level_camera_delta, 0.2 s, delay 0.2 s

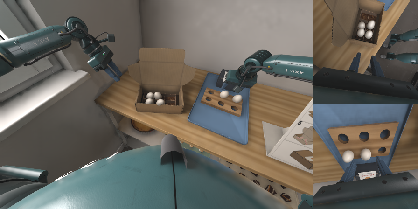R 388 412 452, 12 94 33, -93 0 36, 58. L -179 319 438, 47 88 -3, -7 0 -100, 30. Base. Head 6 50. Camera 1357, 0 77 64, 100 0 0

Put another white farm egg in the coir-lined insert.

R503521508500500500500 L500500500 B500500500
